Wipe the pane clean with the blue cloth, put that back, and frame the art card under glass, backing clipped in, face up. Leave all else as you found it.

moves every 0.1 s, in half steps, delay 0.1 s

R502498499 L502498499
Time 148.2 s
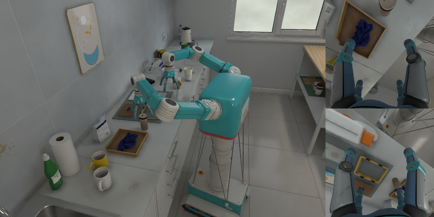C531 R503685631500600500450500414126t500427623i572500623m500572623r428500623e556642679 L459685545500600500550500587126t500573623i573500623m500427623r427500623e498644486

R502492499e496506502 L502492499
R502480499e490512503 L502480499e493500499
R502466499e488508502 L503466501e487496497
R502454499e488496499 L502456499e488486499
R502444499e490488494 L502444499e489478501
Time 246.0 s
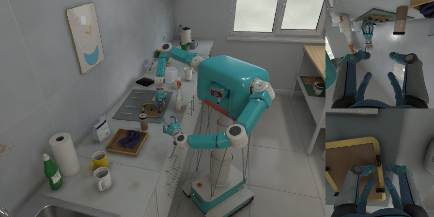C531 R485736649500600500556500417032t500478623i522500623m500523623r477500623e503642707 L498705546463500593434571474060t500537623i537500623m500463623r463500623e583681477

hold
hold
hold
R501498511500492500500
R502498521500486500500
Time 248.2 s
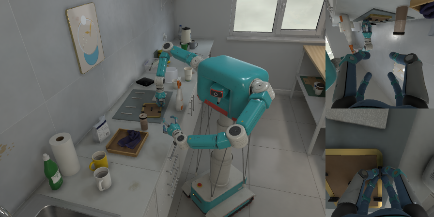C531 R485738654501600500565499424011t500490624i514500625m500514624r487500625e505641709 L498705545463500593434571474060t500537623i537500623m500463623r463500623e583681477

R498502501500446500500t500528475i456500459m500459461r541500460
R495500503500420500500t500525479i459500463m500464467r536500467
R494500501500402500500t500527477i456500458m500463463r538500463
R494500497499396503500
R495500496499394503500
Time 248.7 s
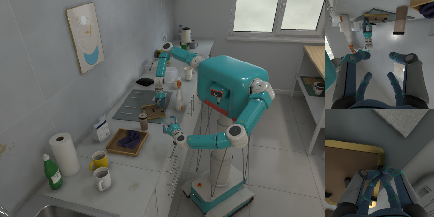C531 R484738654502600500595499469003t500491622i514500625m500508622r490500623e505641708 L498705546463500593434571474060t500537623i537500623m500463623r463500623e583681477

R497500495498396501500
R497500495498400501500
R500500496498412501500e495496494
R501500497498430501500
R502500499498458501500
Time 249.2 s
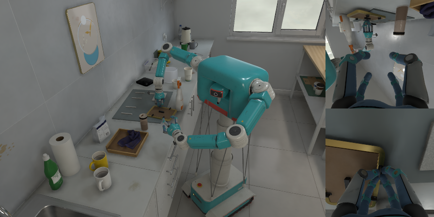C531 R483738653501600501584499555003t500491622i514500625m500507622r490500623e503642707 L498705545463500593434571474060t500537623i537500623m500463623r463500623e583681477

Rt500530476i461500462m500472471r535500466
Ri463500462m500473473r533500468
hold
Rt500524483i469500474m500478481r527500478
R499498498t500509496i488500493m500492495r510500494
Rt500499500i501500500m500501500r499500500
Rt500498500i502500500m500502500r498500500
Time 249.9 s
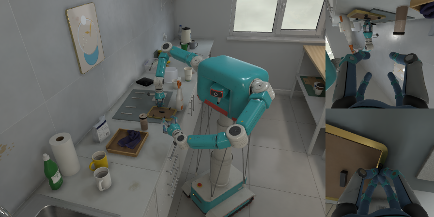C531 R483738653500600500572500569000t500488623i508500623m500502619r493500621e504641707 L498705546463500593434571473060t500537623i537500623m500463623r463500623e583681477

Rt500497500i503500500m500503500r497500500
R502496499t500496499i504500499m500503499r497500499
R502494499t500488500i513500500m500518502r486500501
R502478499500504500500i514500500m500524502r484500501
R501466497500512500500m500519503
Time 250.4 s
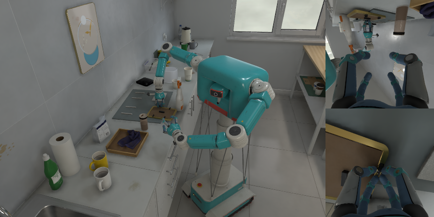C531 R483737652500600500572500569020t500479623i517500623m500512620r485500622e503641707 L498705545463500593434571474060t500537623i537500623m500463623r463500623e583681477

R503472489500532500500m500509502r493500501
R504486482500548500500
R504494478500556500500
R506494477500558500500
R507492478500558500500
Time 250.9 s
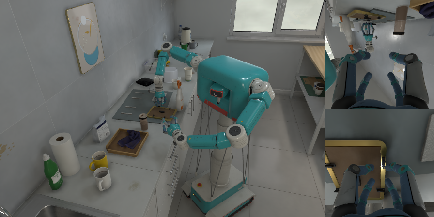C531 R484733648500600500593500538038t500474623i525500623m500526623r475500623e503640707 L497705545463500593434571474060t500537623i537500623m500463623r463500623e583681477

R505494479500558500500
R504494478500556500500
R504494478498558501500
R506494477498558501500
R507494478500558500500
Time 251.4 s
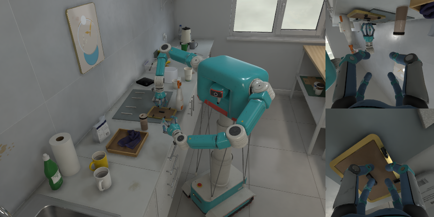C531 R485732642500600499599500485038t500474623i525500623m500526623r475500623e500643704 L498705545463500593434571474060t500537623i537500623m500463623r463500623e583681477

R505494479500558500500
R504494478500558500500
R505494479500558500500
R504494478500558500500
R505494479500558500500e486506482
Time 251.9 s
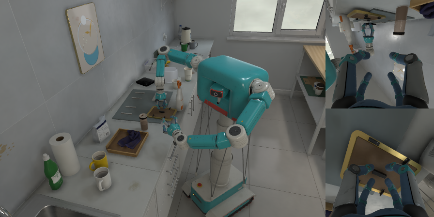C531 R486731636500600500577500436038t500474623i525500623m500526623r475500623e497646701 L498705545463500593434571474060t500537623i537500623m500463623r463500623e583681477

R505494479500556500500
R504494482498548501500
R504496487500536500500
R503496492500520500500
R501496497
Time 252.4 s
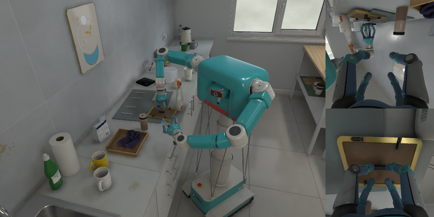C531 R487730631500600500543500410038t500474623i525500623m500526623r475500623e494648698 L498705546463500593434571473060t500537623i537500623m500463623r463500623e583681477

hold
hold
R501518502500500500500
R499536503
R499538503
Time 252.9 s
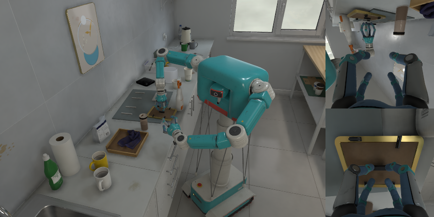C531 R487733631500600500542500409038t500474623i525500623m500526623r475500623e494649697 L498705545463500593434571474060t500537623i537500623m500463623r463500623e583681477

R500530500
R502518499
hold
R501498502
hold
Rt500505500i496500500m500496500r504500500
Rr505500500
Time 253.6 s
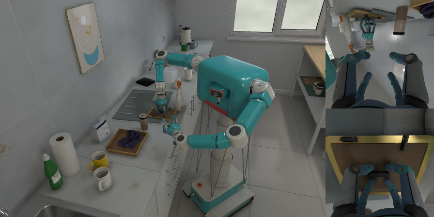C531 R487738631500600500542500409038t500474623i525500623m500526623r475500623e493653696 L498705545463500593434571474060t500537623i537500623m500463623r463500623e583681477

Rt500505500i495500500m500495500
Rt500505500i495500500m500495500r505500500
Rt500505500i495500500m500495500r505500500
Rt500505500i495500500m500495500r505500500
Rt500505500i495500500m500495500r505500500
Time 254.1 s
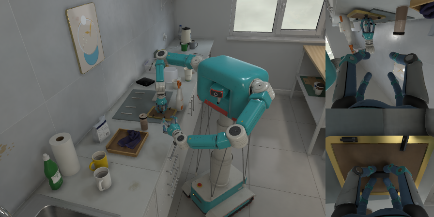C531 R487738631500600500542500409025t500481623i519500623m500519623r481500623e493653696 L498705545463500593434571474060t500537623i537500623m500463623r463500623e583681477

Rt500505500i495500500m500495500r505500500
Rt500501500i499500500m500499500r501500500
Rt500512493i483500490m500483490r518500490
Rt500523484i469500477m500469477r532500476
Rt500529477i462500465m500462465r539500464
R500496500i463500467m500463467r538500466
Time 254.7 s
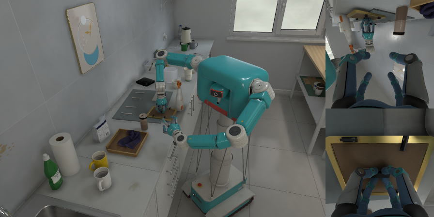C531 R487738631500600500542500409014t500487622i514500622m500514622r486500622e493653696 L498705545463500593434571474060t500537623i537500623m500463623r463500623e583681477

R490492498t500527479
R478488496t500526480
R463484503
R455484517
R450484539500498500500
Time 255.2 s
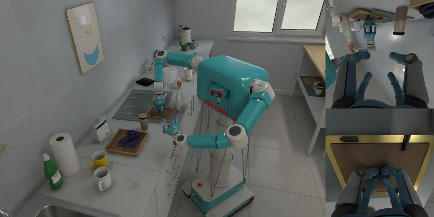C531 R482737631500600500542500409013t500488622i514500622m500514622r486500622e493652696 L497705545463500593434571474060t500537623i537500623m500463623r463500623e583681477

R452488556500494500500
R459492569500492500500
R463494573501492502500
R464496575501492502500
R465496572500492500500
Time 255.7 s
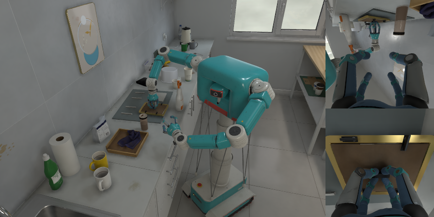C531 R469736646500600500547500412013t500488622i514500622m500514622r486500622e498647702 L497705545463500593434571474060t500537623i537500623m500463623r463500623e583681477

R473500561500492500500
R482502548500494500500
R492506533
R499506521
hold
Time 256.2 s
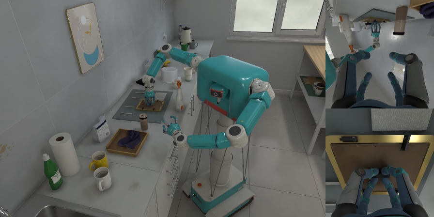C531 R463738661500600500552500414013t500488622i514500622m500514622r486500622e502644706 L497705546463500593434571473060t500537623i537500623m500463623r463500623e583681477

R505496504
R504496503
hold
R503498501t500520486i470500477m500469477r531500476
Rt500507496i488500494m500488494r512500494
Rt500499500i501500500m500501500r499500500
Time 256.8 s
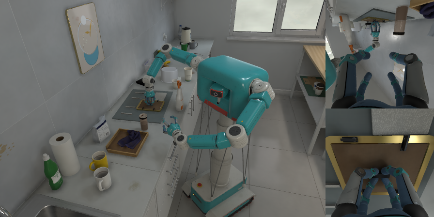C531 R463739662500600500552500414014t500487622i514500622m500514622r486500622e503644707 L497705545463500593434571474060t500537623i537500623m500463623r463500623e583681477

R502496499t500498500i502500500m500502500r498500500
R500496500t500498500i503500500m500503500r497500500
R500496500t500497500i504500500m500504500r496500500
R501492502
R501478502500504500500t500498500
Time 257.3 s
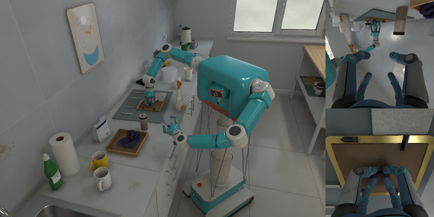C531 R463738662500600500552500414022t500483622i518500622m500518622r482500623e503644707 L498705545463500593434571474060t500537623i537500623m500463623r463500623e583681477

R500466504500516500500r498500500
R498472510498542501500t500498500i501500500m500501500
R495488516498566501500t500498500i502500500m500502500
R494498519500580500500t500498500r499500500
R494498519500584500500t500498501
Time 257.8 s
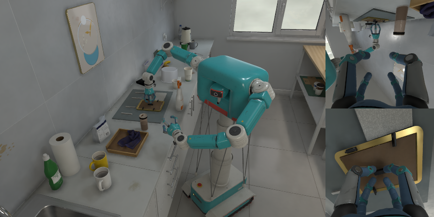C531 R462733664500600499517499402027t500480622i520500622m500521623r479500623e505641708 L498705545463500593434571474060t500537623i537500623m500463623r463500623e583681477

R494498519500584500500i501500501
R492498520500584500500e503490501
R492498520500584500500
R494496519500584500500
R495498521500582500500
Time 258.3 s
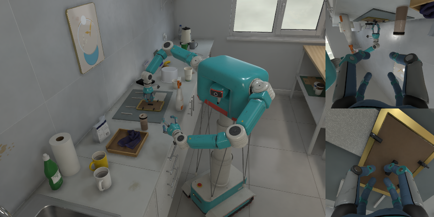C531 R460734669500600500442500418030t500478623i522500623m500522623r479500623e506639709 L498705545463500593434571473060t500537623i537500623m500463623r463500623e583681477

R494498519500582500500
R494498519500584500500
R492498520500584500500
R492496520500584500500
R494496519500584500500
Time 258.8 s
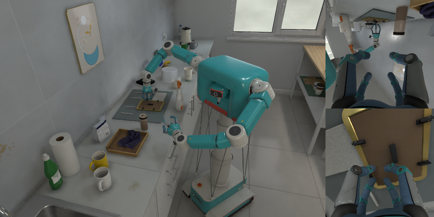C531 R458734675500600500402500482030t500478623i522500623m500522623r479500623e506639709 L498705545463500593434571474060t500537623i537500623m500463623r463500623e583681477

R494498519500584500500
R494498519500584500500
R494498519500584500500
R494496519501582502500
R494498519501576502500
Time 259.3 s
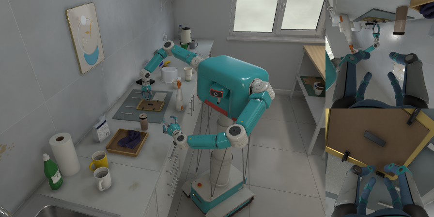C531 R456734679500600500418500557030t500478623i522500623m500522623r479500623e507639710 L498705545463500593434571474060t500537623i537500623m500463623r463500623e583681477

R495504516498568501500
R497518511498542501500
R500530504500516500500
R501522502500504500500
hold
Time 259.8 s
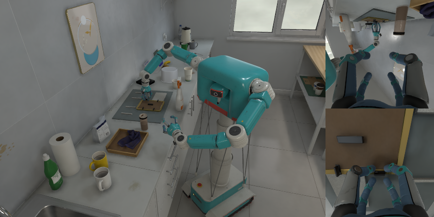C531 R455738682500600500448500585030t500478623i522500623m500522623r479500623e506641710 L498705546463500593434571474060t500537623i537500623m500463623r463500623e583681477

hold
hold
R501498502t500505500i495500500m500497501r503500501
R502496504502500499500m500496501r504500501
Rt500506500i494500500m500496500r505500500
R501498502t500506500i494500500m500494500r506500500
